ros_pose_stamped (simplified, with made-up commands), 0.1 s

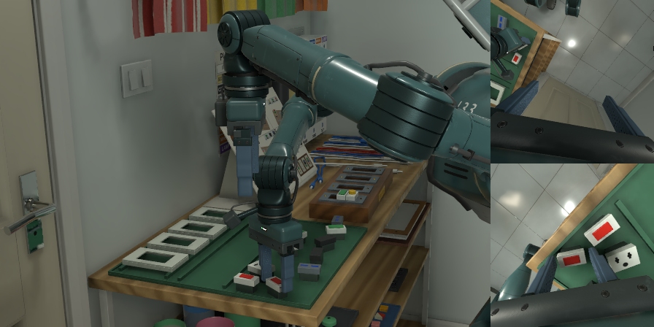R 435 -9 858, -1 1 -100, 62 -78 -1, 56. L 462 207 1122, 0 0 -100, 0 100 0, 110. Base. Camera 373 1166 1396, 9 -96 -26, -100 -9 -3
right_pose: {position: {x: 0.4352, y: -0.0088, z: 0.8575}, orientation: {x: -0.945, y: -0.328, z: 0.005, w: 0.006}}
right_gripper: {position: 0.0557}
left_pose: {position: {x: 0.4619, y: 0.2071, z: 1.1224}, orientation: {x: 0.000, y: -1.000, z: 0.000, w: 0.000}}
left_gripper: {position: 0.1100}
base: {forward: 0.0000, left: 0.0000, turn_left: 0.000}

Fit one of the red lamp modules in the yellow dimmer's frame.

right_pose: {position: {x: 0.4352, y: -0.0087, z: 0.8577}, orientation: {x: -0.945, y: -0.328, z: 0.005, w: 0.006}}
right_gripper: {position: 0.0157}
left_pose: {position: {x: 0.4619, y: 0.2071, z: 1.1225}, orientation: {x: 0.000, y: -1.000, z: 0.000, w: 0.000}}
base: {forward: -0.0001, left: 0.0000, turn_left: 0.000}
